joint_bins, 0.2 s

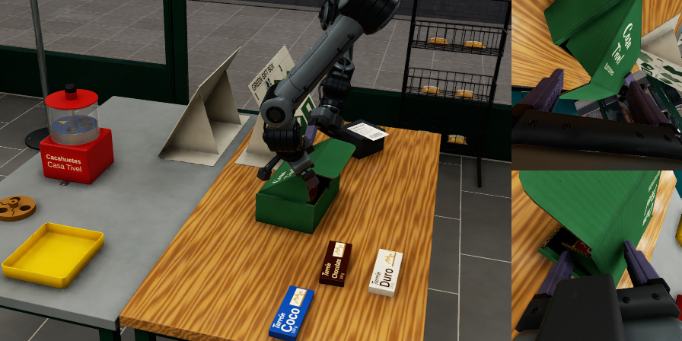R joints 10 15 -93 91 12 -34 -41, 170 175 126, 26 66 -71, 71 36 60, 79. L joints 56 75 -110 90 -44 36 -53, 227 384 190, -25 -66 -71, 52 -71 47, 94. Torso joints 657. Base. Camera 326 1838 948, 1 -88 -47, -100 -2 2

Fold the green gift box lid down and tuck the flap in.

128 128 128 128 128 128 128 216 128 139 132 143 123 123 155 255 128 128 128 128
